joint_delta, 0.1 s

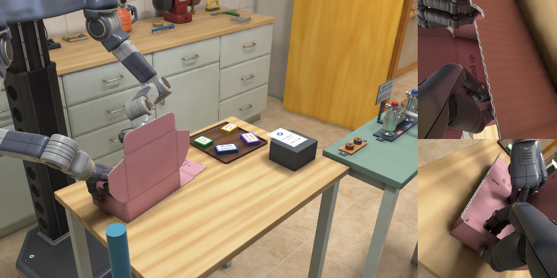R joints 44 56 -64 66 85 -88 -77, 515 -199 43, 0 0 -100, -1 100 0, 14, tips 15 39 123, 23 68 124, 6 68 124, -10 41 60, -21 41 54. L joints 22 39 -75 87 11 -49 -21, 565 -16 30, 62 22 -75, -34 94 -1, 0, tips 14 -36 124, 24 -48 125, 6 -46 123, -10 -43 56, -22 -42 51. Torso joints 559. Base. Camera 1305 -755 741, -53 70 -48, 79 61 1

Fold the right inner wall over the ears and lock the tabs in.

R507480535459550489441502t500498501i500500501m500500501r500501499l500501499 L498498496477514511496501t507457475i492521488m498517488r500500500l500500500 T499 B500500500
